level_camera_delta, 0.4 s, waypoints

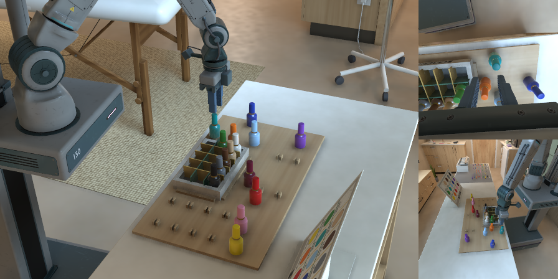R -5 911 1517, 0 100 0, 40 0 91, 32. Base. Camera 1043, -1 56 83, 100 3 0

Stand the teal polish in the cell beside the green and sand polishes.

R495517522501500499500 B500500500
